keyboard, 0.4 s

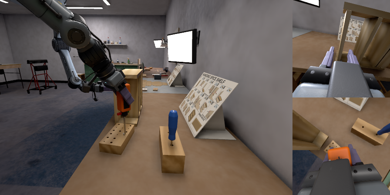R -77 167 545, 45 82 35, 63 -2 -77, 46. L -229 229 1007, 100 1 -6, -6 0 -100, 45. Base. Camera 1227, 1 28 96, 100 -2 0

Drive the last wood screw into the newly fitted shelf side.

R> d2 r25 w1 x10
